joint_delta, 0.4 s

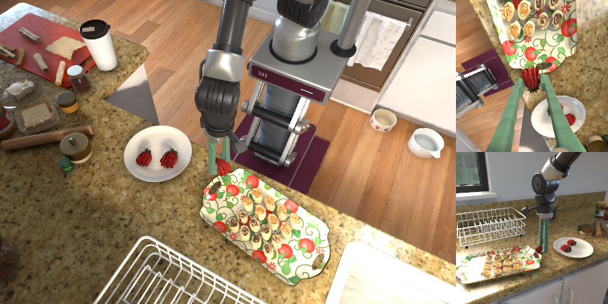R joints 12 36 18 99 -15 46 -66, 573 6 85, 0 -1 -100, 98 -19 0, 35. Torso joints 250. Camera 960 234 826, -48 -25 -84, -48 88 1

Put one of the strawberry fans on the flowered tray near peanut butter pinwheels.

R436527497480490491550499
